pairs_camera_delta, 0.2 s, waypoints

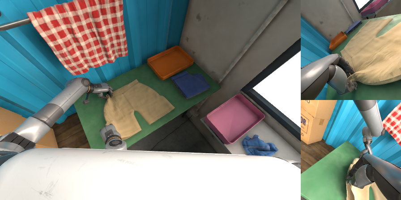R -198 188 641, -5 42 91, -55 -77 33, 0, tips 15 40 124, 23 46 123, 6 50 125, -13 48 120. L -276 -26 833, 3 43 90, -84 49 -21, 17, tips 17 -26 123, 25 -60 125, 6 -59 125, -13 -57 121. Base. Head 2 62. Camera 741, 0 -47 -88

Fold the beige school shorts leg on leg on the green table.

R: position x=+0 y=+0 z=+0 rotation rx=+0.0 ry=-0.2 rz=-0.5 thumb thumb_x=+6 thumb_y=+35 thumb_z=-18 index index_x=-1 index_y=-17 index_z=-8 middle middle_x=+0 middle_y=-12 middle_z=-6 ring ring_x=+0 ring_y=+0 ring_z=+0 | L: position x=+0 y=+1 z=+3 rotation rx=-0.2 ry=-0.2 rz=+0.1 grip=-17 thumb thumb_x=+0 thumb_y=-8 thumb_z=+0 index index_x=-1 index_y=+9 index_z=-1 middle middle_x=+0 middle_y=+8 middle_z=+0 ring ring_x=+1 ring_y=+8 ring_z=-1 | base forward=-1 left=+0 turn_left=+0.0 | head pan=-0.1 tilt=-0.2
